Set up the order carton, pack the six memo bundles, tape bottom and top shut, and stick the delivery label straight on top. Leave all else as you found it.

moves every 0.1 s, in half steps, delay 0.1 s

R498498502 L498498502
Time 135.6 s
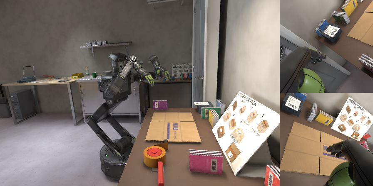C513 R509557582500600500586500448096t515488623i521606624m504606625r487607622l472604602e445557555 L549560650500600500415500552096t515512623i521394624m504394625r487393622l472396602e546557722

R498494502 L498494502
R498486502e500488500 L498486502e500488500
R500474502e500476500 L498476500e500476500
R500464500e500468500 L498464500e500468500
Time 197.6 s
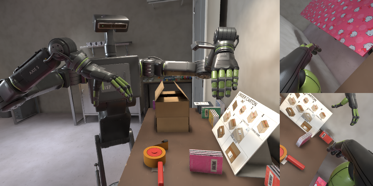C513 R476532386513599505599487500096t515488623i521606624m504606625r487607622l472603603e382525393 L565533386498600494546506589096t515530611i521375610m504373611r487373608l471380589e588521475

R467490475507516495500 L465504532502538500500t500504497i500498499m500500501
R465492477507518495500 L465504532502538498500m500500501
R465492477505518495500 L463502531500538498500t500504498
R465492477505518495500 L463504533500538498500
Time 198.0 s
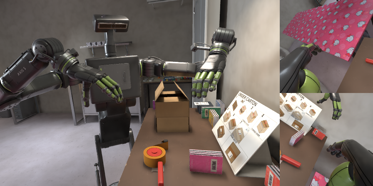C513 R470530380518598508598483486096t515488623i521606624m504606625r487607622l472603603e375525396 L557534393498600495570505572096t515531611i521375611m504374612r487373608l471380589e588523475

R467490477505518495500 L463508533502538498500
R467490479505518495500 L463512533502538498500
R467492479505518495500 L463518535502538500500e497506494
R467492477507516493500 L461524537502538500500
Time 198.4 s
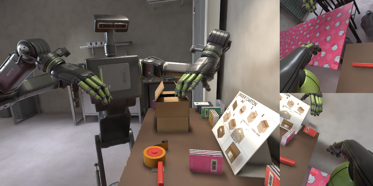C513 R462528375524597509594480472096t515488623i521606624m504606625r487607622l472603603e368525400 L549536400498600496588504548096t515532610i521374610m504373612r487373608l471380589e587525474

R467490477507516493500 L459532537500538498500
R467490477505518495500 L456538538500538498500
R467492477505518495500 L456544540502538498500
R467492477505518495500 L454550542502538498500
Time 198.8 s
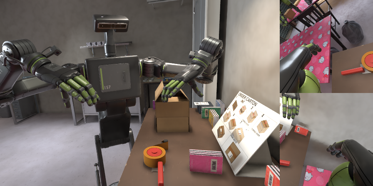C513 R455527369530595510588477459096t515488623i521606624m504606625r487607622l472603603e362525404 L540543408498600497598502521096t515532610i521374610m504373612r487373608l471380589e586529474

R467492477505518495500 L452558542502538498500
R469490479505518495500e479492517 L451564546502538500500
R469490479505516495500e482490516 L451568546500538500500
R467490479507516495500 L449570545500538498500
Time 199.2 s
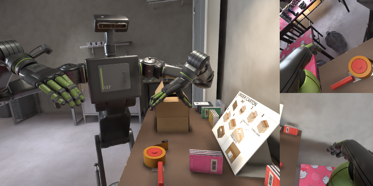C513 R449525364535593509581475447096t515488623i521606624m504606625r487607622l472603603e357524408 L530556417499600499600501491096t515532610i521374610m504373612r487373608l471380589e585535474

R469492479507518495500 L449574547502536498500
R469492477505518495500 L451574546502536498500
R469492477505518495500 L456576540500534500500e485532494
R467490479505518495500 L467584532500526500500
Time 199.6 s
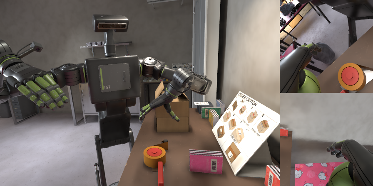C513 R443524359540591509573474437096t515488623i521606624m504606625r487607622l472603603e354523411 L520570425500600500594500467096t515532610i521374610m504373612r487373608l471380589e582544473

R469490479505516495500 L479592523500516500500
R471490480505516495500 L488600514500508500500
R474492482505516495500 L497596506500504500500
R483494490503510496500 L502556502
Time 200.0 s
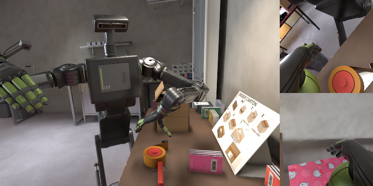C513 R435522354545589507563474427096t515488623i521606624m504606625r487607622l472603603e351522414 L513590431500600500587500451096t515532610i521374610m504373612r487373608l471380589e578552474

L502516502
hold
hold
hold
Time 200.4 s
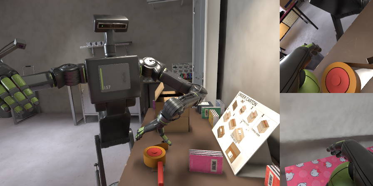C513 R432521351547588506558474423096t515488623i521606624m504606625r487607622l472603603e350522415 L513600431500600500587500450096t515532610i521374610m504373612r487373608l471380589e577555475

hold
R505498505 L504498503
R507498507 L505498505
hold
hold
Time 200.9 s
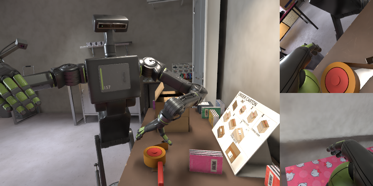C513 R433521351547588506558474423096t515488623i521606624m504606625r487607622l472603603e350522415 L513600432500600500587500450096t515532610i521374610m504373612r487373608l471380589e577555476

hold
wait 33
L506528503
L508556501
L508560503
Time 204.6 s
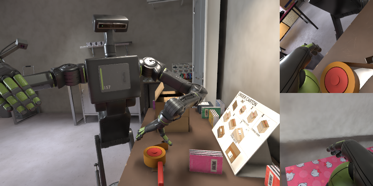C513 R433521352547588506558474423096t515488623i521606624m504606625r487607622l472603603e350522415 L514603432500600500587500450096t515532610i521374610m504373612r487373608l471380589e577555476

L506552503
L504546503
L502538502
L502520502
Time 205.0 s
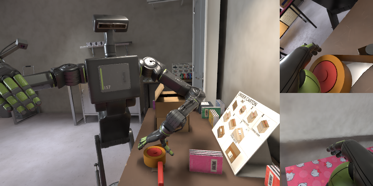C513 R433521352547588506558474423096t515488623i521606624m504606625r487607622l472603603e350522415 L515615432500600501587500450096t515532610i521374610m504373612r487373608l471380589e575560478

hold
hold
hold
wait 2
Lm500502501r500502501l500499500
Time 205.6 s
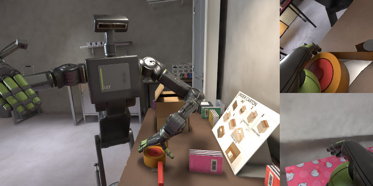C513 R433521352547588506558474423096t515488623i521606624m504606625r487607622l472603603e350522415 L515618432500600500587500450096t515532610i521374610m504373612r487373608l471380589e575561478

Lt500495503i500504503m500506504r500505504l501506506
Lr500505504l501505505
Lt500496503i500503503m500505504r500505504
Li500503503m500504504r500505504l500505504
Lt500499501i500503503m500504503r500505504l500505504
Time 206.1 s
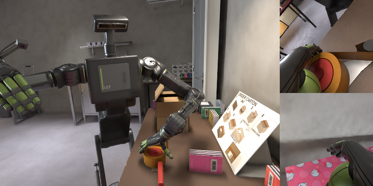C513 R433521352547588506558474423096t515488623i521606624m504606625r487607622l472603603e350522415 L515618432500600500587500450096t515528613i521378613m504379616r487378612l472385594e575561478

Lt500501500i500505503m500505503r500505504l500505504
Lt500504498i500505504m500506504r500506504l500505504
Li500505503r500506503l500505503
Lt500503498i500504503m500505503r500506503l500505503
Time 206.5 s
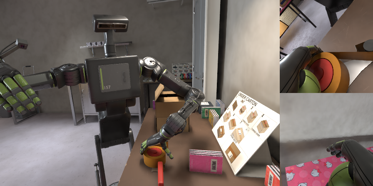C513 R433521352547588506558474423096t515488623i521606624m504606625r487607622l472603603e350522415 L515618432500600500587500450096t515529613i521383617m504385621r487385617l472391599e575561478

Li500501500m500506503r500506503l500505503
Li500499499m500506503
L502500500t500496502i500503501m500501500r500502501l500499500
Lt500484508i500510504m500505500
